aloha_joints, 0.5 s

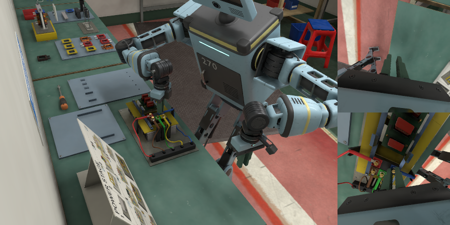R joints 94 27 -78 119 75 -100 155, 388 -71 97, 1 0 -100, -92 -40 -1, 9. L joints 124 79 -102 120 -90 87 -65, 400 393 144, 1 0 -100, 96 -28 1, 15. Torso joints 431. Base. Camera 1088 751 911, -54 -59 -61, -76 65 3
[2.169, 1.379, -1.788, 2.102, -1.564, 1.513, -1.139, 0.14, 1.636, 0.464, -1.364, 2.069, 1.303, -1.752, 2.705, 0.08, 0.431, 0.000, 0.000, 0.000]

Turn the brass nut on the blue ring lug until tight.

[2.169, 1.379, -1.788, 2.102, -1.564, 1.513, -1.139, 0.14, 1.710, 0.472, -1.445, 2.071, 1.338, -1.685, 1.642, 0.22, 0.431, 0.000, 0.000, 0.000]
